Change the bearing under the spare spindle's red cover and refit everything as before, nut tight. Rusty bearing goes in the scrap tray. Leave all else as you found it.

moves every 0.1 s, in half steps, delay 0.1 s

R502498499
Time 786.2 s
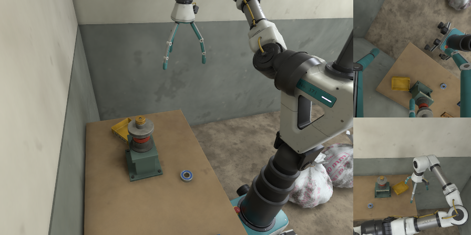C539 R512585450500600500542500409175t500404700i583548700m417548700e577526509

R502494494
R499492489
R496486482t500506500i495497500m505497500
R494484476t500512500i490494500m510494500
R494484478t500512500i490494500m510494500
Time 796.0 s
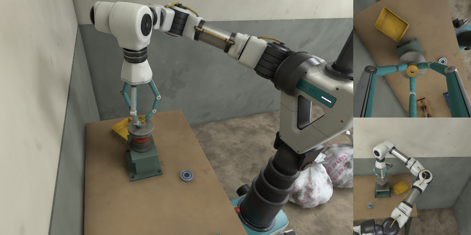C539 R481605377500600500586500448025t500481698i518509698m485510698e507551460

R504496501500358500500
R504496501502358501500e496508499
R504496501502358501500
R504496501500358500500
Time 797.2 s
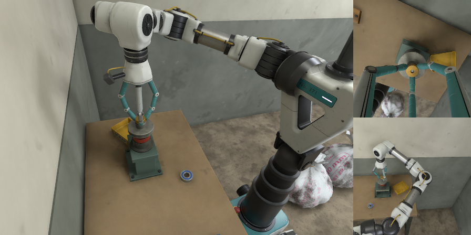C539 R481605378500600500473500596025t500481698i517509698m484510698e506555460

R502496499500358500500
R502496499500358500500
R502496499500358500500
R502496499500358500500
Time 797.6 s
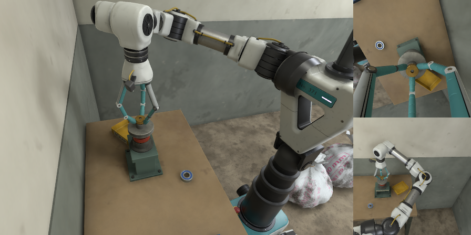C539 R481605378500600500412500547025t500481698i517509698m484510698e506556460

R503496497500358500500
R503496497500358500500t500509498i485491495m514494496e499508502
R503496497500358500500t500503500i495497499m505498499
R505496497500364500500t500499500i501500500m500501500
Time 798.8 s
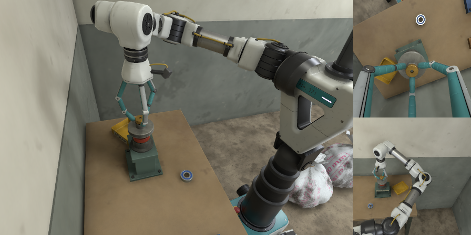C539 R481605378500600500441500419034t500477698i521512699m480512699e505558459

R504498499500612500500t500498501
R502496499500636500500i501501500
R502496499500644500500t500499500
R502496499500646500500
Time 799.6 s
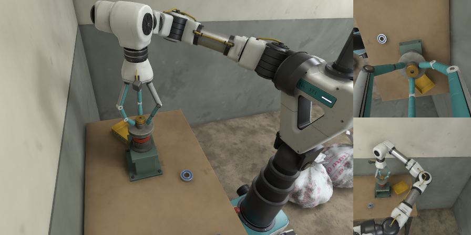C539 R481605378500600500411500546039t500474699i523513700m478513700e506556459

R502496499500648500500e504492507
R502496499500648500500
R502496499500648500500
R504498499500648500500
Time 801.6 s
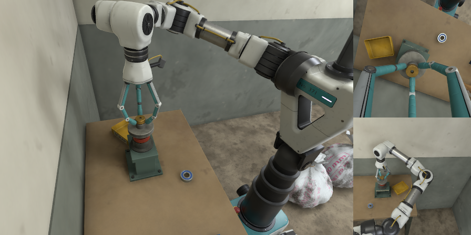C539 R481605378500600500508500400032t500477699i520511699m482511700e508548461

R502498501500424500500t500502500i497498499m504497499
R502498501500374500500t500506498i492495497m509494496
R502498499500356500500t500508497i489492496m513493495
R504496499500354500500t500509497i487491495m515494495e498510499
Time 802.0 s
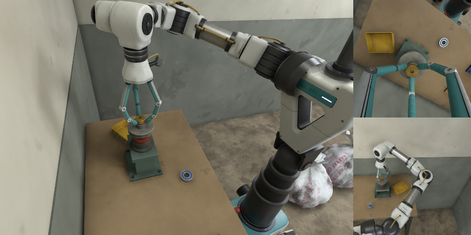C539 R481605378500600500542500409027t500480699i517511699m483509699e508549461

R504496499502352501500t500509497i486491495m516494495
R504496499502352501500
R504496499500352500500i487491495
R504496499500352500500
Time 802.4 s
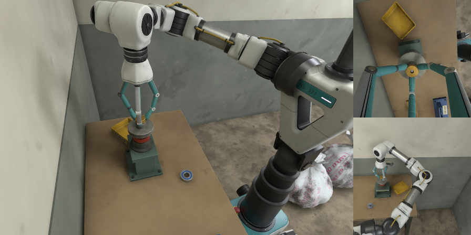C539 R481605378500600500595500470026t500481698i516510699m483509699e507551460

R504496499500352500500t500510497i486490494m517494494e498510501
R504496499499352502500t500508497i488492495m515496495
R504496499500352500500
R502496501500352500500t500509497i486492495m516495495
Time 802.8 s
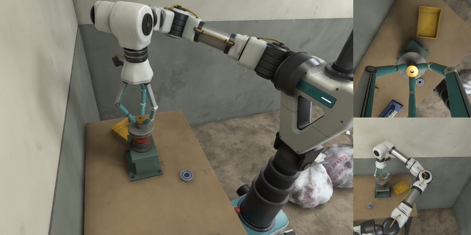C539 R481605378500600500586500550026t500480698i517509699m484509699e507552460

R502496501500350500500t500509498i487493496m514496496e499506502
R502496499500350500500i486492495m515495495
R502496499500352500500
R502496499500352500500t500508498i487492496m515496496
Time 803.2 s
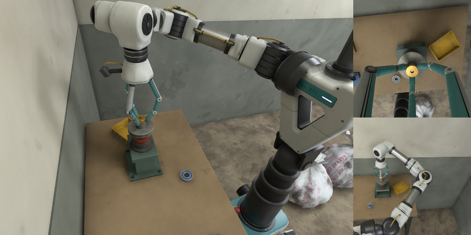C539 R481605378500600500520500598026t500480698i517510699m484510699e506553460

R502496499500352500500
R502496499498352499500
R502496499498352499500i487492495m515495495e500510506
R502496499500352500500t500509498i485491495m516495495
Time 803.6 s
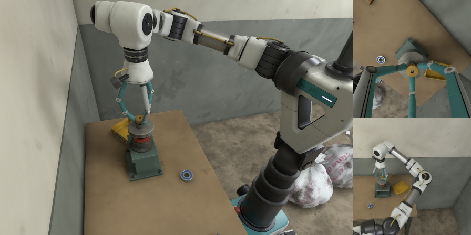C539 R481605378500600500441500581026t500481698i517510699m484510699e506555459

R502496499500352500500t500508498i486492495m515495495
R502496499500352500500
R502496499500352500500m516495495e501506504
R504496499500352500500t500511497i483490494m518494494
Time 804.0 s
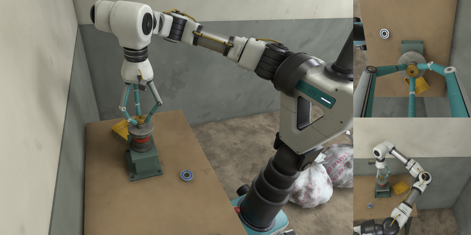C539 R481605378500600500401500511026t500481698i517510699m484510699e505557459

R504496499500350500500t500505498i491495497m509497497
R504496499500350500500t500499500i499500500m499500500
R502496499500376500500i501500500m499500500
R502496499500422500500t500498500i502500500m499501500
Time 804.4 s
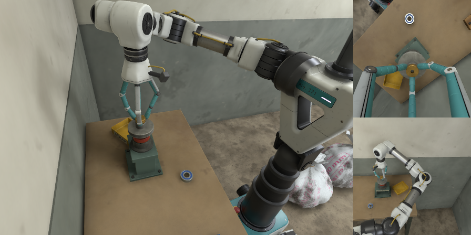C539 R481605378500600500425500433028t500480698i518511699m482510699e505558459

R504498499500464500500t500498500i502500500m499502500
Rt500497500i502501500m498502500
Ri502501500
R502498499t500498500i502501500m497501500
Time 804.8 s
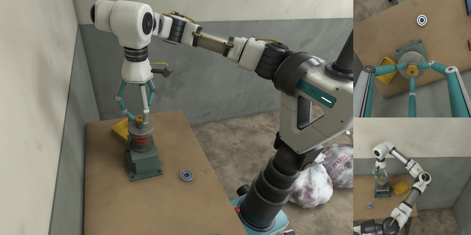C539 R481605378500600500444500417033t500477699i520512699m480512699e505558459

R502498499500508500500t500498501i502501500
R502498499500546500500m498501500
R502498499500592500500e503494505
R502496499500628500500t500499500
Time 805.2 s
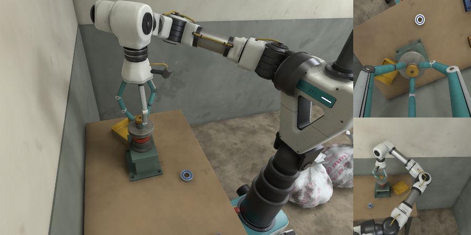C539 R481605378500600500434500425038t500474699i522513699m478513699e505558459

R502496499500642500500
R504496499500646500500
R502498499502648501500e503494505
R502498499502648501500
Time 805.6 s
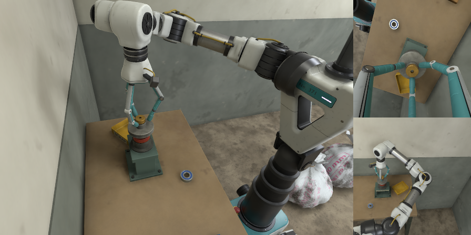C539 R481605378500600500400500493039t500474699i522513699m478513699e505557459

R502498499500648500500
R504498499500648500500
R502498499500648500500e504492507
R502496499500648500500
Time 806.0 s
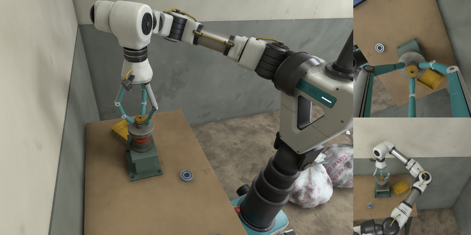C539 R481605378500600500428500569039t500474699i522513699m478513699e506556459

R502496499499648502500
R504496499500648500500
R504498499502648501500
R502498499500648500500e503492505
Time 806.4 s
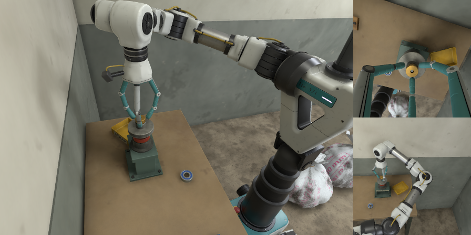C539 R481605378500600500503500600039t500474699i522513699m478513699e506554460

R503498497502648501500
R502498499500648500500
R504496499500648500500
R502498499500648500500
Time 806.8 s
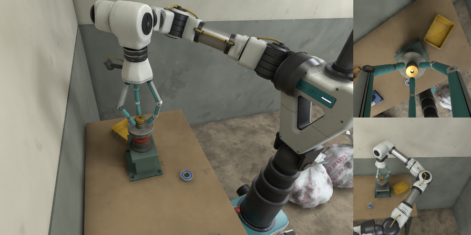C539 R481605378500600500576500565039t500474699i522513699m478513699e506553460

R504498499500648500500
R502498499502648501500e505488505
R502496499502648501500
R502496499502648501500
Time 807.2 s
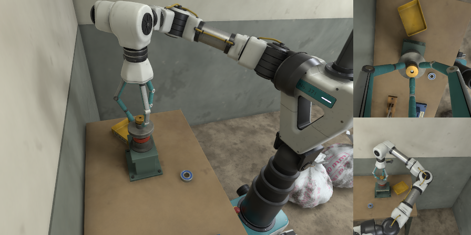C539 R481605378500600500599500487039t500474699i522513699m478513699e507552460

R504498499500650500500
R502498499500650500500e506492510
R502498499500648500500t500503500i498499500m502498500
R502496499500648500500t500505500i496498500m504497500
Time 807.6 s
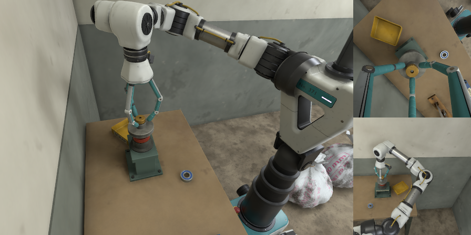C539 R481605378500600500557500417039t500474699i522513699m478513699e507550460

R504496499500632500500
R502496499500556500500t500505500i496498500m504498500
R504498499500466500500t500503499i497498499m504498499
R502498499500394500500t500508497i489494496m511493496e498508499
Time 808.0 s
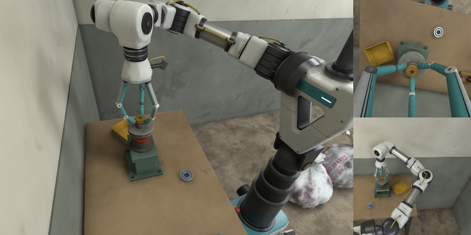C539 R481605378500600500501500400030t500479700i518511700m481511700e508548461

R502498499500362500500t500514495i482489493m519489493
R502496499499354502500t500516495i481488492m521490492
R504496499499352502500
R504496499500352500500i482488493e498512501
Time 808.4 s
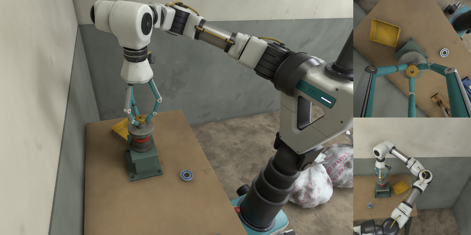C539 R481605378500600500568500426026t500481698i516510699m483509699e507550460

R504496499500352500500
R502496499500352500500
R504496499500352500500
R504496499500352500500e498508501
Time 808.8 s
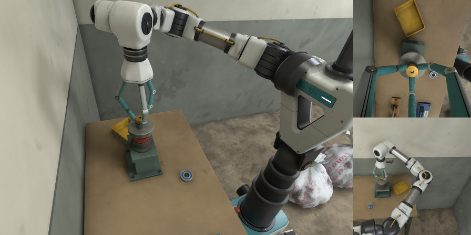C539 R481605378500600500600500501026t500481698i516510698m483509699e507552460

R504496499499352502500
R504496499499352502500
R504496499499350502500
R502496499500350500500e498506499
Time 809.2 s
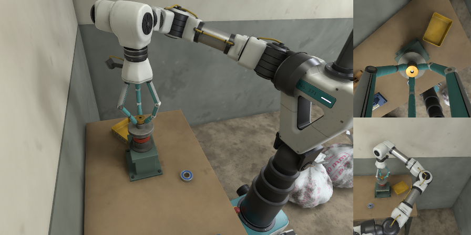C539 R481605378500600500567500574025t500481698i516510698m483509699e507553460

R502496499500352500500i483487493m521491493
R502496499500352500500
R504496499500352500500
R502496499500352500500
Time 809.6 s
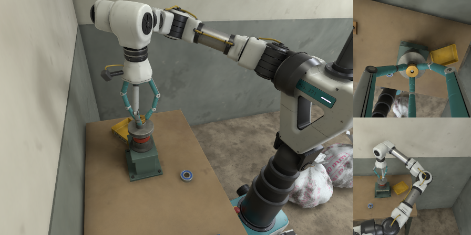C539 R481605378500600500489500599025t500481698i517510698m483510699e506554460

R502496499500352500500
R502496499500352500500e499508502
R502496499500352500500
R502496499500352500500
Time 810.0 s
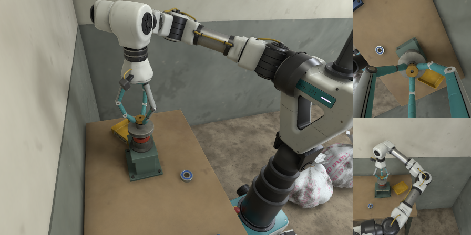C539 R481605378500600500419500559025t500481698i517510698m483510699e506556459

R504496499500352500500
R502496499500352500500e499506502
R504496499500350500500t500511497i486491495m515493495
R502496499500350500500t500504499i495497499m505497499
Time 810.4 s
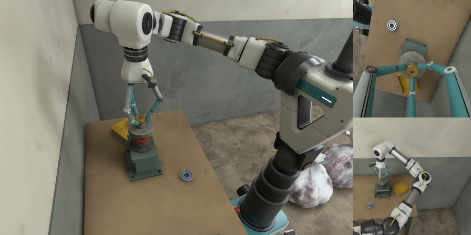C539 R481605378500600500402500480025t500481698i517510698m483510699e505557459

R504496499500358500500t500499500i501500500m499500500
R502496499500398500500t500499500i501500500m499501500
R502498499500444500500t500498500i502500500m499501500
R502498499t500498500i502501500m499502500
